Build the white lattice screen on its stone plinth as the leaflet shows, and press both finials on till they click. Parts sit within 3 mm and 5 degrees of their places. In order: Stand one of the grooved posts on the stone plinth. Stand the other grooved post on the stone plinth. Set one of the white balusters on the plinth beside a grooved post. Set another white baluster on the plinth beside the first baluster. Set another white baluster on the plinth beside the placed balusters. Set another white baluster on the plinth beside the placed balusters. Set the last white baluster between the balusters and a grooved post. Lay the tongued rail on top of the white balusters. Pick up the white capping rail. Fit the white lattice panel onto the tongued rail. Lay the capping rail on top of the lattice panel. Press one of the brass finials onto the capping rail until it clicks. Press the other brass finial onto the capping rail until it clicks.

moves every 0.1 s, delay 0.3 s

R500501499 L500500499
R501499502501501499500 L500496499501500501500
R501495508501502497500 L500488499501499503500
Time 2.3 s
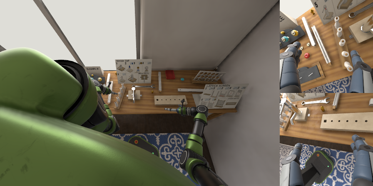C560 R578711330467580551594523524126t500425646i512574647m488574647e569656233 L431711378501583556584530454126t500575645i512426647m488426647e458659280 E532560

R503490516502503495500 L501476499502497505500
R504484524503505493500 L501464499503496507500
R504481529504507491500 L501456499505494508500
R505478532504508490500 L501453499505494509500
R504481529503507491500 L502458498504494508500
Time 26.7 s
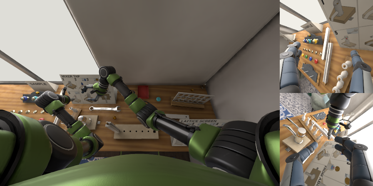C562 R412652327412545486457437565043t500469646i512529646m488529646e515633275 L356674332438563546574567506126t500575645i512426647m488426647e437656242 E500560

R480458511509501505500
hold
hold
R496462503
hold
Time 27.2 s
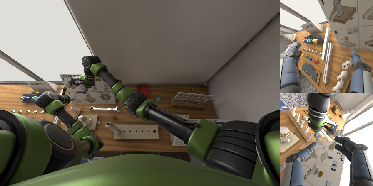C562 R398644335415551491454435560043t500469646i512529646m488529646e501614283 L357673332438563546574567506126t500575645i512426647m488426647e438656241 E500560

R495459503508500508500
R494459503 B500501500
R494459503 B500505500
R495460503 B499510500
B498515500
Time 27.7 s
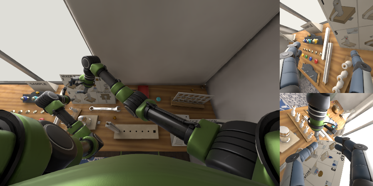C562 R398644336415552491454435560043t500469646i512529646m488529646e501614283 L357673332438563546574567506126t500575645i512426647m488426647e437656241 E500560

R493463502507500508500 B497520500
R494465501 B497525500
B497530499
R496466502 B496534499
B496538499
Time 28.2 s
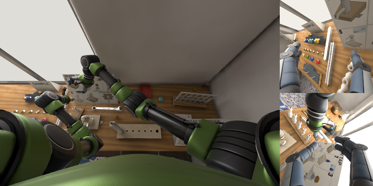C562 R397643336414551491455434559043t500469646i512529646m488529646e500613283 L356673332438563546574567506126t500575645i512426647m488426647e437656241 E500560

B495541500
B495545500
B494549500
B494552499
B494555499
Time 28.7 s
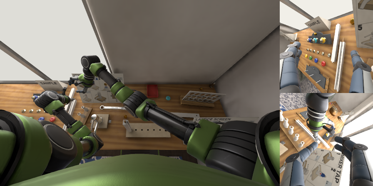C562 R397643336414551491455434559043t500469646i512529646m488529646e502614284 L356673332438563546574567506126t500575645i512426647m488426647e439656242 E500560

B494557499
B493559499
B493561499
B493562500
B493563500
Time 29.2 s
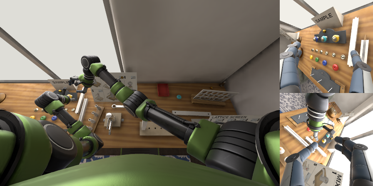C562 R398643336414551491455434559043t500469646i512529646m488529646e503614284 L356674332438563546574567506126t500575645i512426647m488426647e440656242 E500560

R495462503 B492563499
B493563499
B493563499
B493562499
R496462503 B493561499
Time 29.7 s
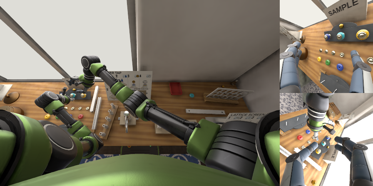C562 R398643336415551491454434560043t500469646i512529646m488529646e501614284 L357674332438563546574567506126t500575645i512426647m488426647e438656242 E500560

B493559500
B493557500
B494554500
R496460503 B494552499
B494549499
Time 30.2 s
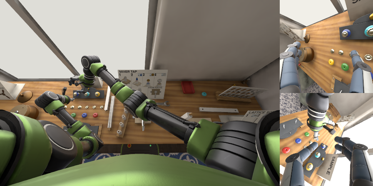C562 R398644336415551491454434560043t500469646i512529646m488529646e501614283 L357674332438564546574567506126t500575645i512426647m488426647e438656241 E500560

R496459503 B495545499
B495542500
R496459503508500509500 B496538500
B496534499
B497529499
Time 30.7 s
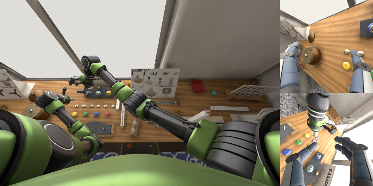C562 R398643336415551491454434560043t500469646i512529646m488529646e504614284 L357674332438564546574567506126t500575645i512426647m488426647e440656242 E500560

B497524500
B498519500
B498515500
B499510500
R496459503 B499505500
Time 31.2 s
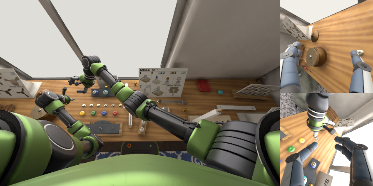C562 R398643336414551491454434559043t500469646i512529646m488529646e503614284 L357674332438564546574567506126t500575645i512426647m488426647e439656242 E500560

hold
hold
hold
L499501497
R494462502
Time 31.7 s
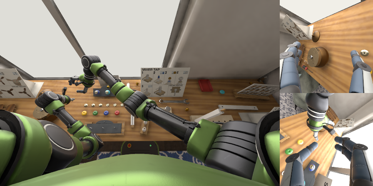C562 R398643336414551491454434559043t500469646i512529646m488529646e501614283 L357673332438563546574567506126t500575645i512426647m488426647e438656241 E500560

hold
R496465501
hold
R497465502
hold
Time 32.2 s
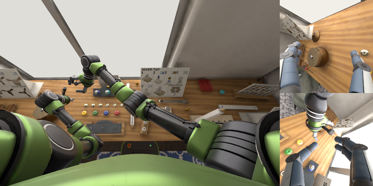C562 R398642336414550491455433559043t500469646i512529646m488529646e501614283 L357674332438563546574567506126t500575645i512426647m488426647e438656241 E500560

hold
hold
R496464502 L502499498
hold
L502499498
L501500498
